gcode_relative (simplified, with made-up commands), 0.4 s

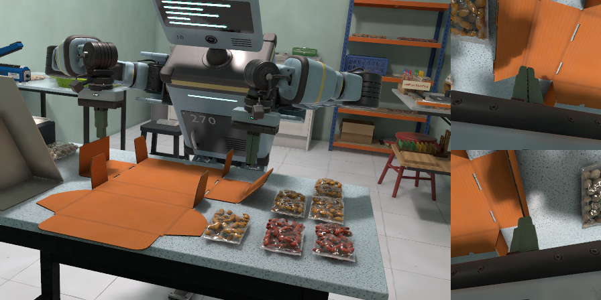R 558 -200 89, 2 3 -100, 0 -100 -3, 0. L 560 219 83, 1 -2 -100, -1 -100 2, 0. Base. Camera 1593 422 382, -93 -24 -26, -27 96 8

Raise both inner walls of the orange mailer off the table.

T1 G91 G1 X2.5 Y-2.1 Z5.7 A0.0 B0.3 C0.0 S15.0
T2 G91 G1 X2.5 Y0.9 Z9.0 A0.0 B0.5 C0.0 S10.0
